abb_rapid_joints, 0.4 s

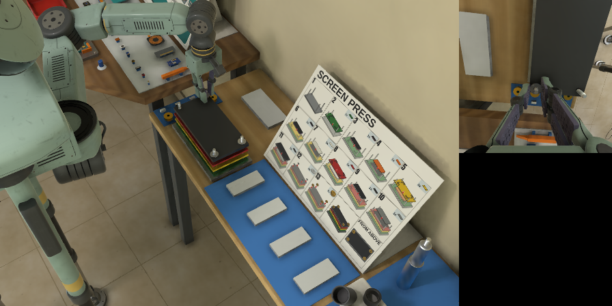R joints -79 102 78 115 75 95 47, 630 145 102, 0 0 -100, -100 -9 0, 19. Torso joints 530. Camera 154 -799 1099, 32 55 -77, 86 -51 -1
MoveAbsJ [-79.0,101.5,78.3,115.0,74.5,95.4,46.7], vmax, fine, tool0;
g_MoveTo 19.4;
Set_torso [530.4];

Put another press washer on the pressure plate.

MoveAbsJ [-79.0,101.3,78.7,115.4,74.9,95.0,46.5], vmax, fine, tool0;
g_MoveTo 32.6;
